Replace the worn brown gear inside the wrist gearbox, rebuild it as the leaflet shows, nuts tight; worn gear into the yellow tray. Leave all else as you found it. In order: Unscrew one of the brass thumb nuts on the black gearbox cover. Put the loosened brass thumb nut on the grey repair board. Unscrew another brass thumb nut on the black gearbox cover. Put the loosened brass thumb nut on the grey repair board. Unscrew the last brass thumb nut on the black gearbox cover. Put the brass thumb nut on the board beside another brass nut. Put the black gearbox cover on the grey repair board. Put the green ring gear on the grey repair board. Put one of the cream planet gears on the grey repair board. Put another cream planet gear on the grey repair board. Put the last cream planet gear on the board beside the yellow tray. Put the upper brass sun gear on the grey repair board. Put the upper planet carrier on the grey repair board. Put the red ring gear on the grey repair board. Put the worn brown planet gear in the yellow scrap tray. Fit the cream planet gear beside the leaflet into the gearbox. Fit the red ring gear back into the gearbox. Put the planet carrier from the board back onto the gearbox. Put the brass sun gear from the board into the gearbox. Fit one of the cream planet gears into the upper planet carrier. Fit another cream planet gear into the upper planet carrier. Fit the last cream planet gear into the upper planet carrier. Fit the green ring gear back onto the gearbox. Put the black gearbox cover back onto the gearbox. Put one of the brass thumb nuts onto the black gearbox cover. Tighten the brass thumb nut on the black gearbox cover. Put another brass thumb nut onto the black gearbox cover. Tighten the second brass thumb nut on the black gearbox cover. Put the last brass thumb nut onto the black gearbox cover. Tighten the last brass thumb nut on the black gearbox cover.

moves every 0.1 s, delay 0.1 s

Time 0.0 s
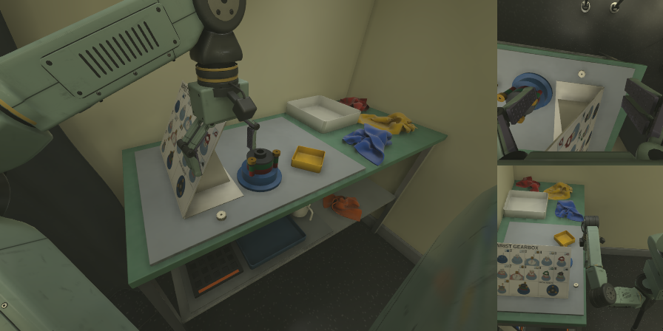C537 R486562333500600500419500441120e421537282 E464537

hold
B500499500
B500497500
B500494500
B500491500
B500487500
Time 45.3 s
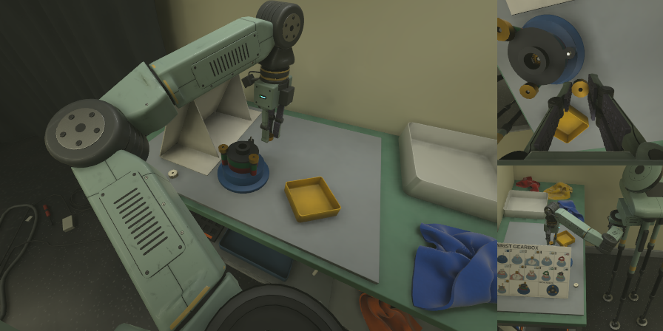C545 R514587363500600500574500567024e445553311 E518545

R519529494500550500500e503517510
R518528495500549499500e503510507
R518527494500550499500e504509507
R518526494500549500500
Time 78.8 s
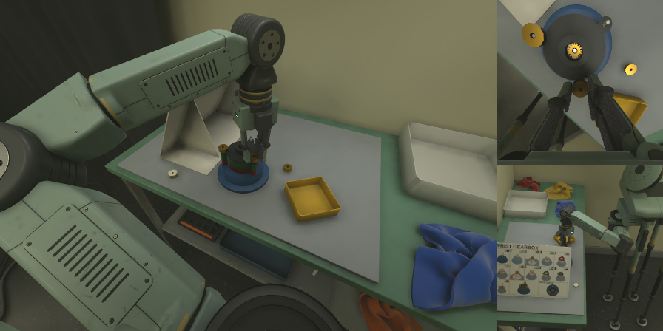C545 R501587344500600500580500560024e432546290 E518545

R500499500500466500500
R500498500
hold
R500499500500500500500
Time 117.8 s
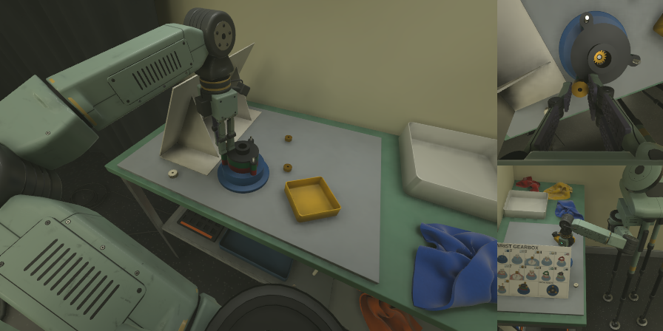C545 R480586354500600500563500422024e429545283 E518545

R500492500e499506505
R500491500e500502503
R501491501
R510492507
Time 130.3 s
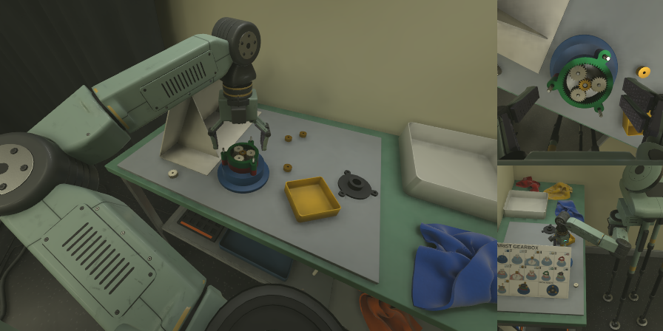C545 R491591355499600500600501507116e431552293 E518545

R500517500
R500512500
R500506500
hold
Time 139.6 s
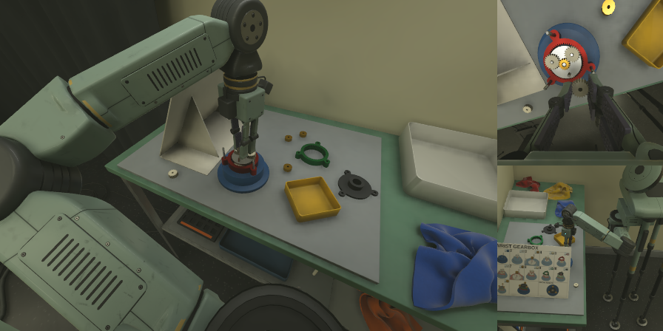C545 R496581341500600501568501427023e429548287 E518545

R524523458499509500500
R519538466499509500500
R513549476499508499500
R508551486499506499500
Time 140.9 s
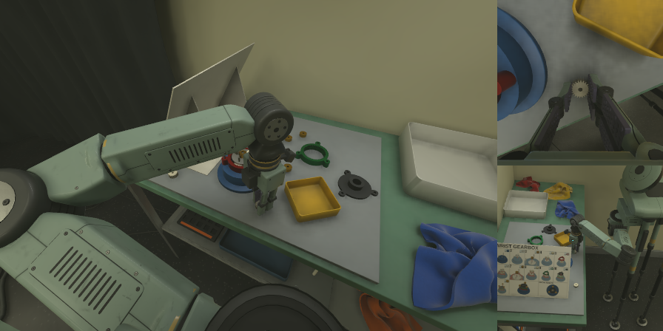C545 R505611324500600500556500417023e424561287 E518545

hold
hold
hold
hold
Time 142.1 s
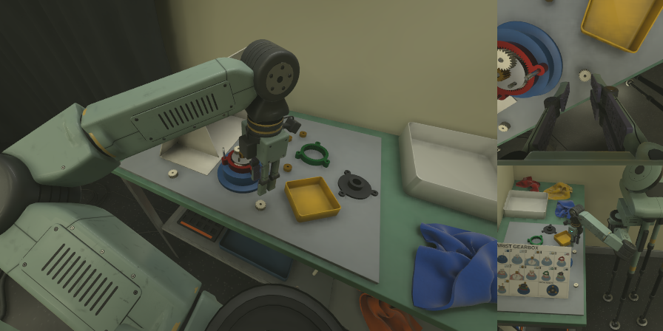C545 R504588330500600500551500414033e428552288 E518545

R493473537500507500500
R492486542500507501500
R492497544500507501500e512499518
R492504539500506501500e510493510
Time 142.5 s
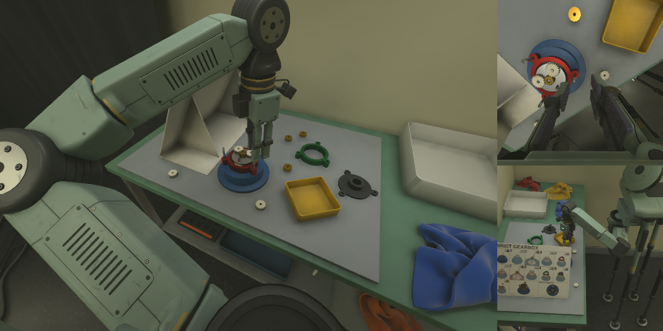C545 R501580347500600499542499409033e433551296 E518545

R494508531501505500500e507492505
R496508520501503500500
R498505509
hold
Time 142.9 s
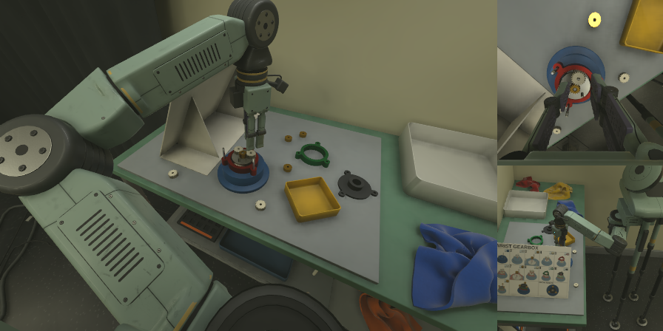C545 R499583355500600499538499407033e436549298 E518545

hold
R499508500
R499517501
R500521501
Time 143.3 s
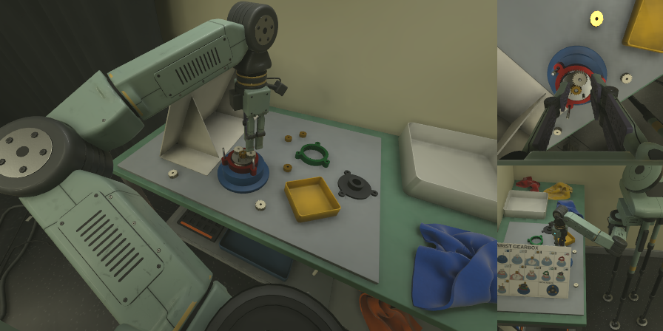C545 R499585356500600500538500407033e435550298 E518545

R500519500
R500516499
R500511500
R500506500
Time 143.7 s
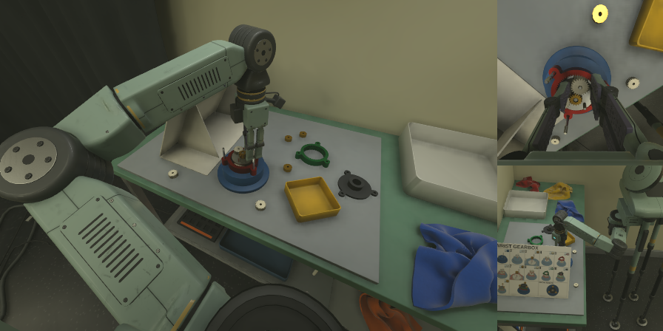C545 R499593356500600500538500407033e433554298 E518545

hold
hold
R500499500500501500483
hold
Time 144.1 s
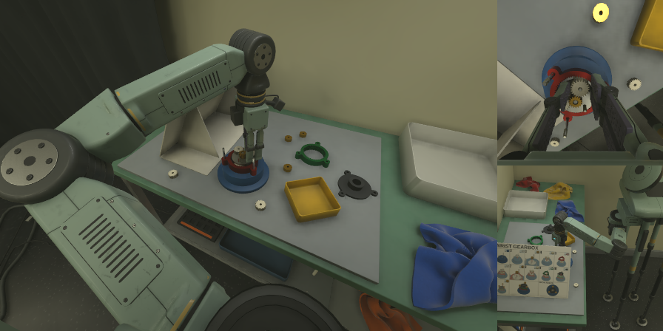C545 R499594356500600500538500407033e433554298 E518545

hold
hold
hold
hold
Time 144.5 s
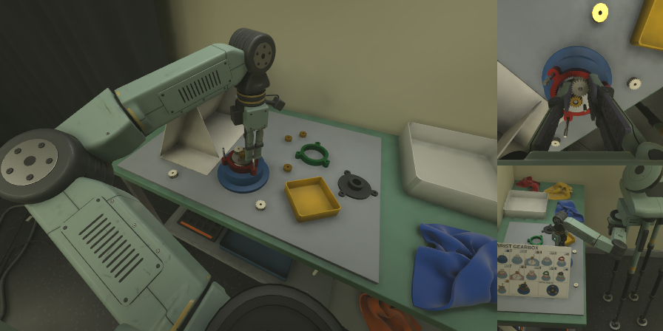C545 R499594356500600500537500407024e433554298 E518545

hold
hold
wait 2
R500494500
R500486500
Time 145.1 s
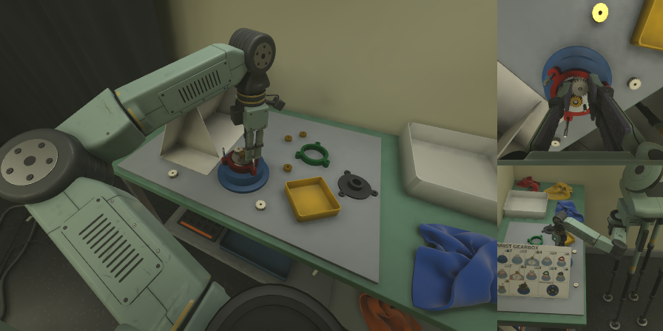C545 R499594356500600500537500407024e433554298 E518545

R500479500
R501477502
R503478509500504500500
R505483518500510500500
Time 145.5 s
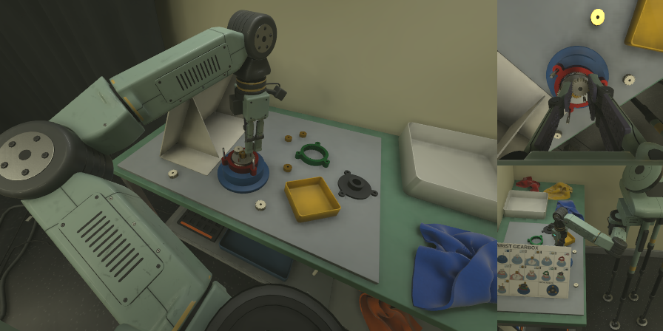C545 R499585356500600500537500407024e436550299 E518545

R508491530500516500500
R510499538501520501500
R511509541501521501500
R511519541501522500500
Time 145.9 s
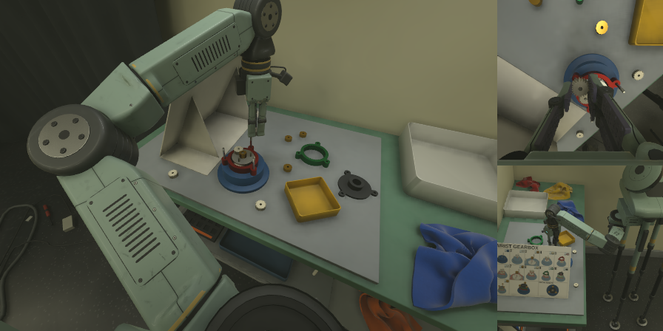C545 R503582370500600499512499401024e446551310 E518545

R511530541501522500500
R511538539501522500500e519511519
R510543534501523500500e516511516
R507543528501522500500e512516514
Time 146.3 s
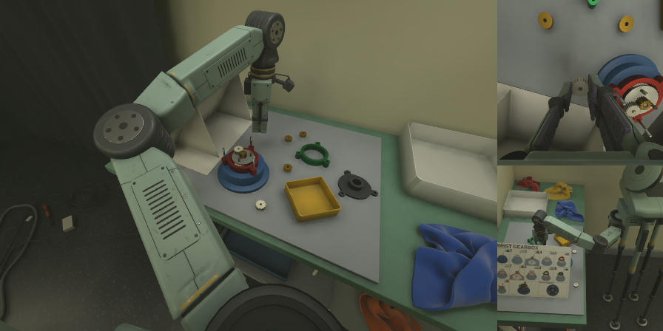C545 R507595387500600499479499402024e454557320 E518545

R505538519501518500500e506519510
R503529511501513500500
R501518505501507500500
R500511502
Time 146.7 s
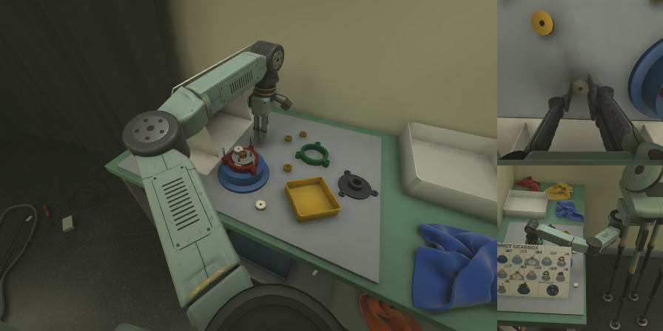C545 R509609394499600499457499410024e456564323 E518545

hold
hold
hold
R500500499500500500511
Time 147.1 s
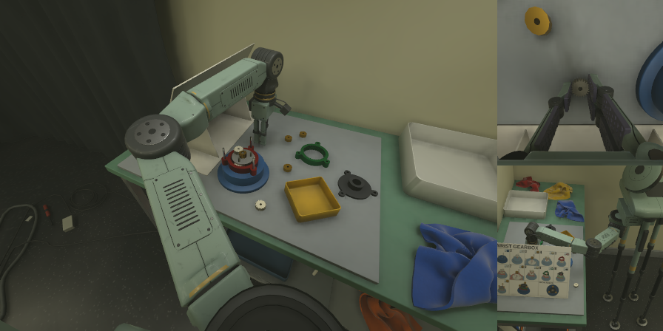C545 R509611394499600500456500410024e456564323 E518545

hold
R500500500
hold
hold
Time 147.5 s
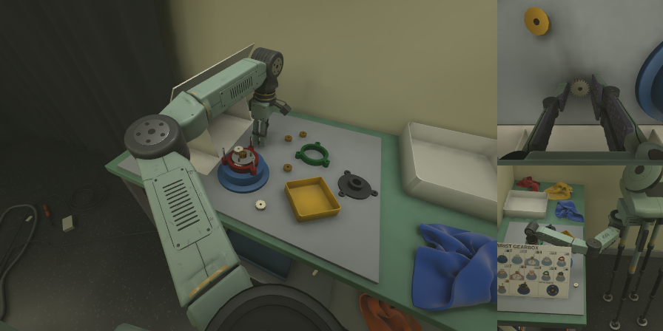C545 R509611394499600500456500410035e456564323 E518545

hold
R500493500
R500480500
R497468496500503500500
R493461488500509499500
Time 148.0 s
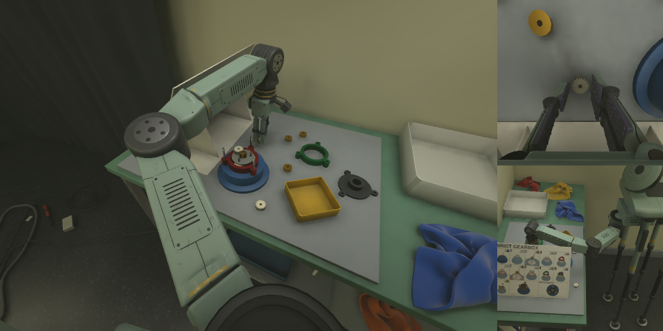C545 R509607394499600500456500410035e457562323 E518545

R487459477500516499500
R482459467500522500500
R479464462500526501500
R478472461500528500500e474486471
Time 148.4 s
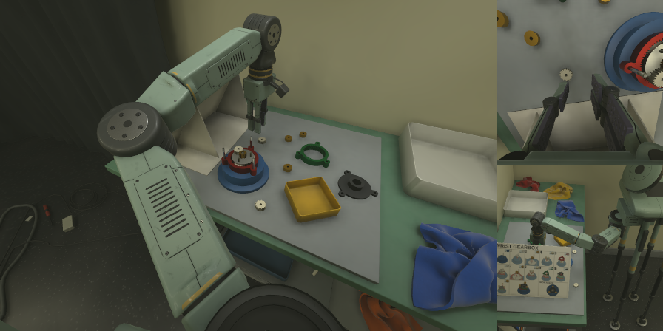C545 R503588383500600501434501425035e448553314 E518545

R478483461499528500500e473487468
R477493460499528500500e472496469
R480500464499525500500e475502472
R485505473499519500500e482498475
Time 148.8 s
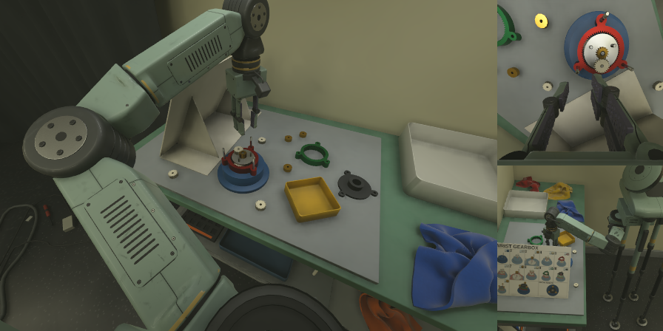C545 R494582366500600501409501458035e436551300 E518545

R491505483499513500500e490494482
R496502493
hold
R500501500499500500500
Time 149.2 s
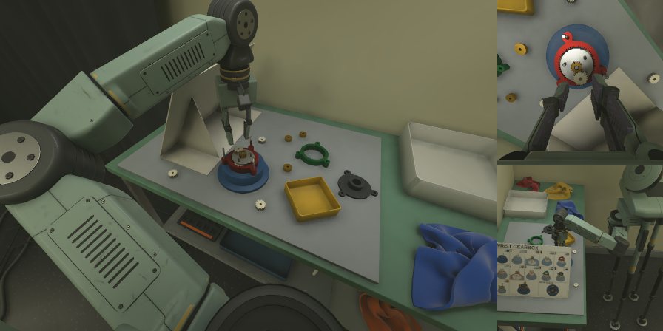C545 R490583360500600501404500473035e433550295 E518545

hold
hold
R500508500
R501516500
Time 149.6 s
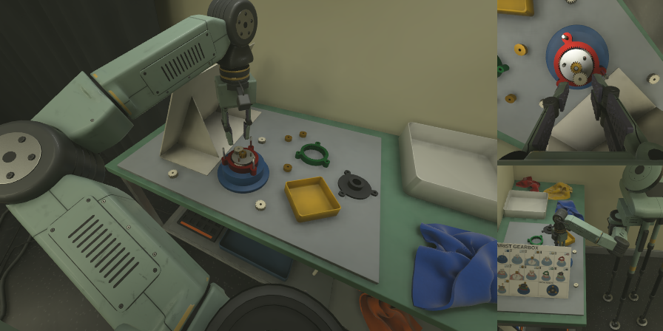C545 R490583360500600500404500473035e433550295 E518545

R500520500
R500520500
R500516500
R500511500
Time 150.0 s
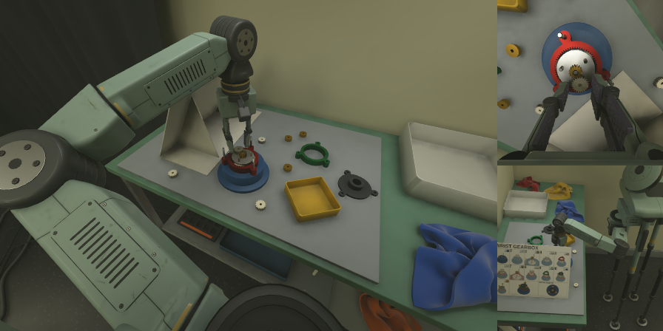C545 R490591360500600500404500473035e432553295 E518545

R500506500
hold
hold
R500499500500500500480
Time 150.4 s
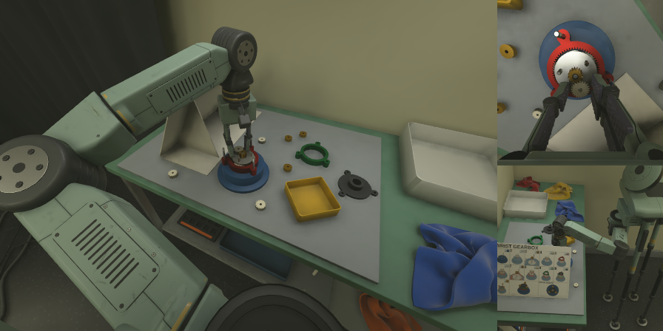C545 R490594360500600500404500473035e431555295 E518545

hold
hold
hold
hold
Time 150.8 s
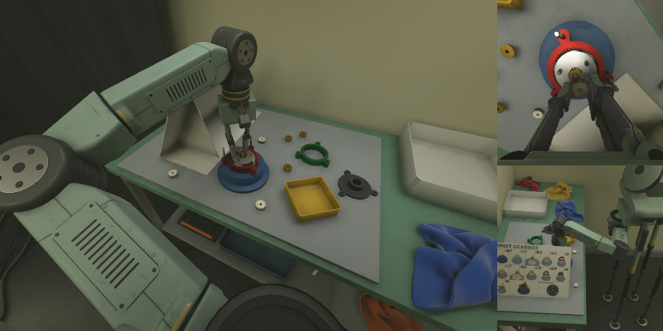C545 R490594360500600500404500473024e431555295 E518545

hold
hold
hold
hold
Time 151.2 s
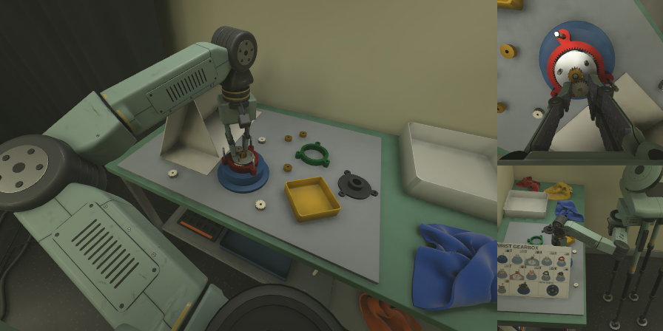C545 R490594360500600500404500473024e431555295 E518545

hold
R500495500
R500489500
R500484500
R502483499
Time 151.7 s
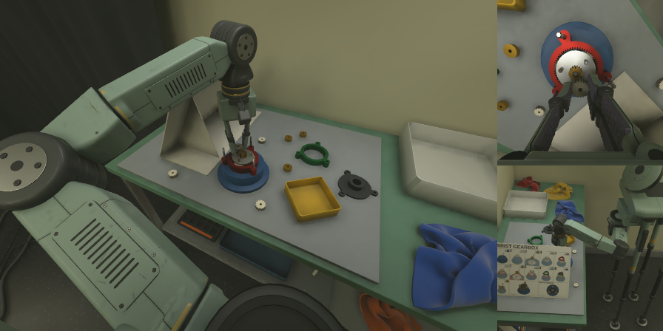C545 R490591360500600500404500472023e432554295 E518545

R511483491500498500500
R522485481500496500500
R536489469500493500500
R546495461499491500500e509480498
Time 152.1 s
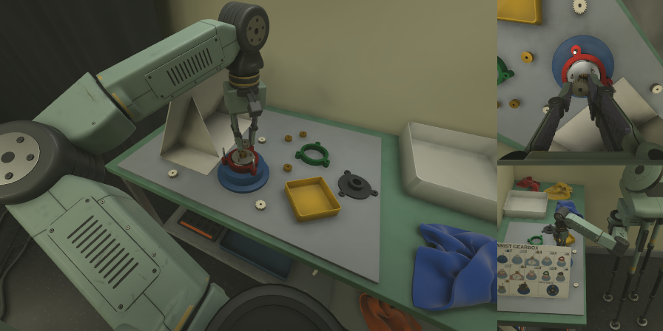C545 R497584354500600501405500468023e433549295 E518545

R550502457499491500500
R552508455499491499500e513491510
R551513455499491499500e516500520
R551515456499491499500e519507529
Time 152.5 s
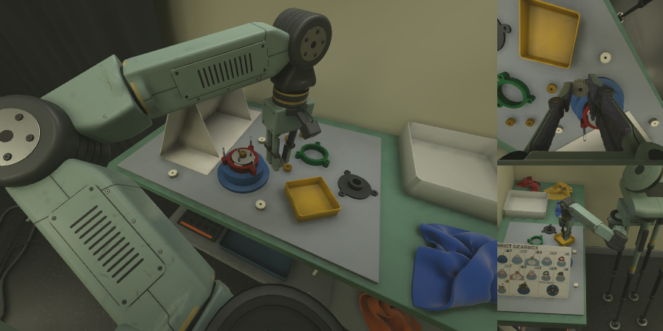C545 R521586333499600501411499454023e440542299 E518545

R552516455499490499500e526507533
R551516457499491499500e533507536
R551516457499491499500e541509540
R550518457500491499500e548512541
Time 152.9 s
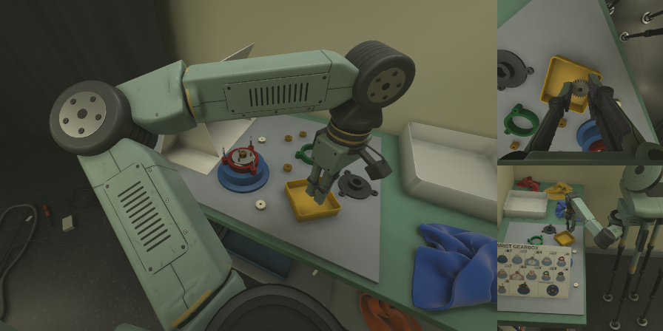C545 R544593314499600500418499442023e455545314 E518545

R541526465500493499500e543512533
R530534474499495499500e536521529
R515533487499497499500e519524520
R506529496
